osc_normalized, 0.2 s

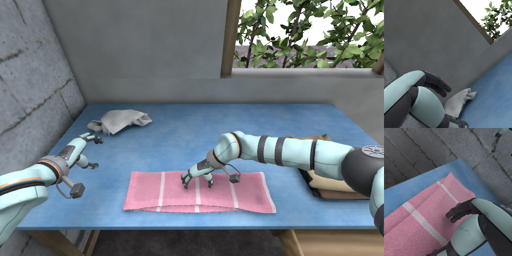R 515 -19 832, -1 0 -100, 0 100 0, 69, tips 13 -2 105, 18 80 106, 3 80 105. L 514 273 991, 57 -17 -81, -82 0 -57, 55, tips 12 -5 104, 18 -73 105, 4 -73 105. Base. Head 0 32. Camera 151 1 1378, 78 0 -63, 0 -100 0

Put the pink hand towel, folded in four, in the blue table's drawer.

[0.001, -0.002, -0.059, 0.000, -0.004, 0.001, -0.70, 0.000, 0.000, 0.000, 0.000, 0.000, 0.000, 0.000, 0.000, 0.000, 0.000, 0.000, 0.000, 0.000, 0.000, 0.000, -0.35, 0.000, 0.000, 0.000, 0.000, 0.000, 0.000, 0.000, 0.000, 0.000, 0.000, 0.000, 0.000, 0.000, 0.000]
